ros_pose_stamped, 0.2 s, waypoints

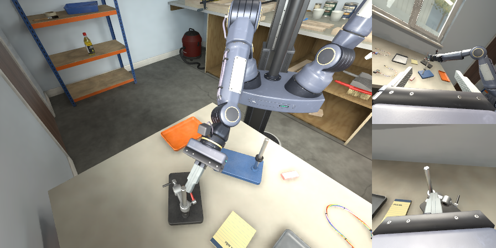R 763 -240 103, 83 -24 -50, -28 -96 0, 0. L 345 232 297, 65 -76 -7, -69 -62 38, 110. Camera 981 -163 550, -69 -25 -68, -31 95 -3
right_pose: {position: {x: 0.7626, y: -0.2396, z: 0.1027}, orientation: {x: 0.857, y: -0.122, z: 0.495, w: 0.071}}
right_gripper: {position: 0.0000}
left_pose: {position: {x: 0.3453, y: 0.2323, z: 0.2968}, orientation: {x: 0.711, y: -0.173, z: 0.553, w: 0.399}}
left_gripper: {position: 0.1100}

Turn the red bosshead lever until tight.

right_pose: {position: {x: 0.7600, y: -0.2436, z: 0.0958}, orientation: {x: 0.857, y: -0.121, z: 0.496, w: 0.071}}
right_gripper: {position: 0.0001}
left_pose: {position: {x: 0.3452, y: 0.2324, z: 0.2968}, orientation: {x: 0.711, y: -0.173, z: 0.553, w: 0.399}}
